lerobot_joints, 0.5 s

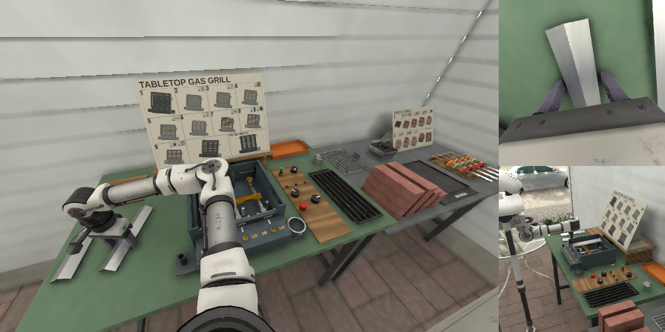R joints 13 94 -98 97 -87 82 -77, 673 302 864, 0 0 -100, 34 94 0, 69. Torso joints 638. Base. Head -19 38. Camera 252 -28 1442, 75 -25 -62, -32 -95 0
{"j1.pos": 13.4, "j2.pos": 93.9, "j3.pos": -97.9, "j4.pos": 97.4, "j5.pos": -87.3, "j6.pos": 81.5, "j7.pos": -76.5, "grip.pos": 63, "t1.pos": 637.8, "forward.pos": 0.0, "left.pos": 0.0, "turn_left.pos": 0.0, "pan.pos": -18.6, "tilt.pos": 38.1}

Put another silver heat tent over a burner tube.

{"j1.pos": 13.5, "j2.pos": 94.7, "j3.pos": -97.1, "j4.pos": 97.6, "j5.pos": -86.5, "j6.pos": 82.2, "j7.pos": -76.5, "grip.pos": 41, "t1.pos": 637.9, "forward.pos": 0.1, "left.pos": 0.1, "turn_left.pos": 0.0, "pan.pos": -18.6, "tilt.pos": 38.1}
